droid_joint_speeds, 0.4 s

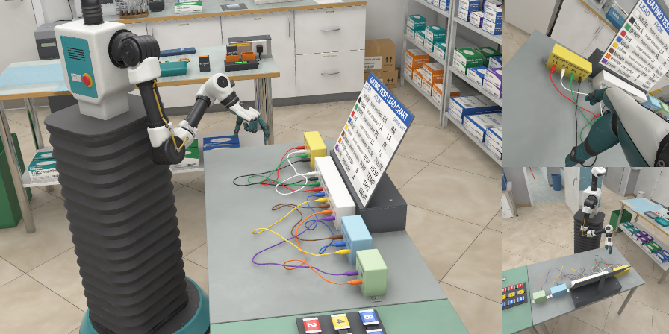R joints -8 14 127 -22 -104 63, 317 -368 134, 0 0 -100, 38 -92 0, 96, tips 15 -12 123, 24 106 124, 6 106 126, -10 40 66, -21 39 59. Torso joints 451. Base. Camera -1226 -1581 969, 70 56 -44, 60 -80 -6

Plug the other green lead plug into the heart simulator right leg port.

done
